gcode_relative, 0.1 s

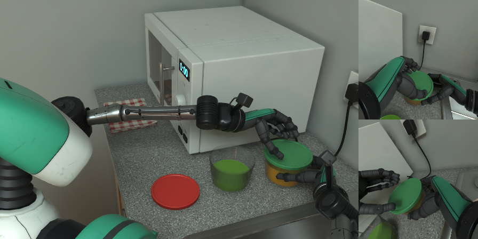R 593 -405 43, 45 79 -42, 87 -49 0, 87, tips 14 -3 125, 21 100 125, 4 97 125, -12 94 122, -28 93 108. L 591 -372 114, 2 -76 -65, -95 18 -24, 66, tips 15 -6 124, 21 -87 125, 4 -87 125, -13 -88 122, -27 -90 109. Camera -150 -443 603, 77 38 -52, 45 -89 1

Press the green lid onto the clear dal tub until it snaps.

T1 G91 G1 X0.0 Y0.0 Z0.0 A0.0 B0.0 C0.0 S85.1
T1 M100 (thumb) -0.5 -2.3 -0.4
T1 M100 (index) -0.1 1.8 -0.8
T2 G91 G1 X0.0 Y0.4 Z4.7 A0.0 B0.0 C0.0 S66.8
T2 M100 (index) 0.0 -2.3 0.0
T2 M100 (middle) 0.0 -1.1 0.0
T2 M100 (ring) 0.0 -0.9 0.0
T2 M100 (little) 0.3 -1.7 -0.4
